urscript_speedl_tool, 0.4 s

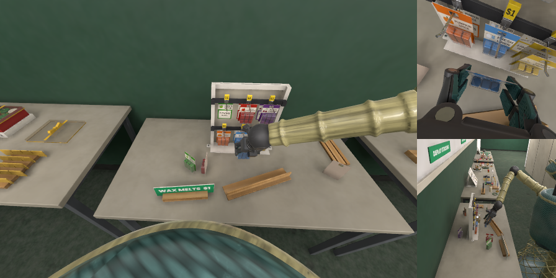R 177 562 489, 0 87 50, 100 0 0, 72. Base. Head 33 45. Camera 688, 0 71 71, 100 0 0

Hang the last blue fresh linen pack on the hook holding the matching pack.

speedl(in_tool([0.034, 0.000, 0.030, -0.04, -0.01, 0.07]), a=5)
rq_move(97)
set_base([0.000, 0.000, 0.000])
set_head([0.00, 0.00])
